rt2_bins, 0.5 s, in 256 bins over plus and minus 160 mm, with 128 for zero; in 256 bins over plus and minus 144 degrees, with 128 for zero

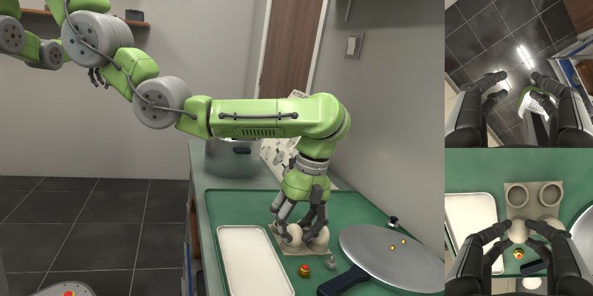R 369 -639 52, 4 5 -100, 79 -61 0, 21, tips 19 -19 146, 18 18 146, -18 18 146, -18 -18 146. L 465 435 193, 19 7 -98, 33 -94 0, 40, tips 18 28 147, 18 -28 146, -18 -28 146, -18 28 146. Base. Camera -147 -869 409, 70 63 -33, 69 -72 10

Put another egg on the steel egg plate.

0 135 138 165 128 128 131 243 128 128 128 128 128 128 128 128 128 128 128 128 128 128 128 128 128 128 174 128 128 128 128 128 128 128 128 128 128 128 128 128 128 128
